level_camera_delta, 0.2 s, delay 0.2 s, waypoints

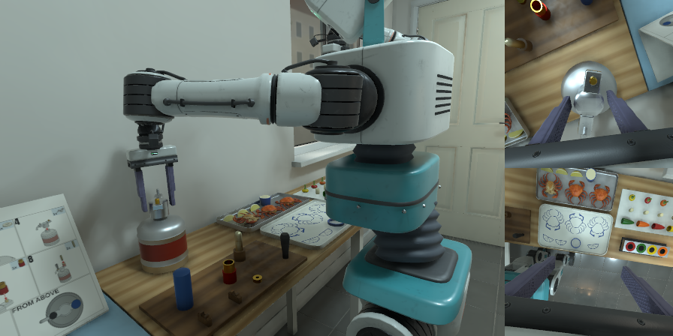R 313 -41 1110, 0 100 0, 66 0 75, 128. L -289 254 812, 0 100 0, -83 0 -55, 69. Base. Camera 441, -1 20 98, 100 6 0

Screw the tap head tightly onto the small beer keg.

R500500500 L500472500500499500500 B500500500
